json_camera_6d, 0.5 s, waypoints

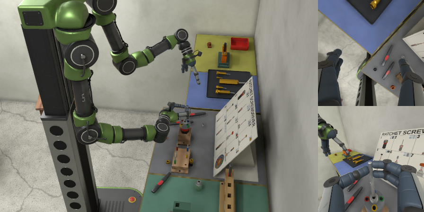R 140 5 1853, 79 -37 49, 61 48 -63, 3, tips 0 -11 129, 12 9 130, -12 10 130. L 183 -170 2105, 16 75 64, 46 52 -72, 126, tips 0 75 145, 12 -74 147, -12 -74 147. Base. Camera 2223, -2 -78 -62
{"right": {"position": [0.140, 0.005, 1.853], "rotation": [-0.003, -0.797, -0.604, 0.612, 0.476, -0.631], "gripper": 0.003, "thumb": [0.000, -0.011, 0.129], "index": [0.012, 0.009, 0.130], "middle": [-0.012, 0.010, 0.130]}, "left": {"position": [0.183, -0.170, 2.105], "rotation": [0.872, -0.408, 0.268, 0.463, 0.517, -0.720], "gripper": 0.126, "thumb": [0.000, 0.075, 0.145], "index": [0.012, -0.074, 0.147], "middle": [-0.012, -0.074, 0.147]}, "base": [0.000, 0.000, 0.000]}

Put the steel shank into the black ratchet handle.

{"right": {"position": [0.140, 0.012, 1.859], "rotation": [-0.002, -0.795, -0.607, 0.611, 0.480, -0.630], "gripper": 0.001, "thumb": [0.000, -0.003, 0.125], "index": [0.012, 0.002, 0.125], "middle": [-0.012, 0.002, 0.126]}, "left": {"position": [0.183, -0.171, 2.105], "rotation": [0.873, -0.408, 0.269, 0.463, 0.517, -0.720], "gripper": 0.126, "thumb": [0.000, 0.075, 0.145], "index": [0.012, -0.074, 0.147], "middle": [-0.012, -0.074, 0.147]}, "base": [0.000, 0.000, 0.000]}
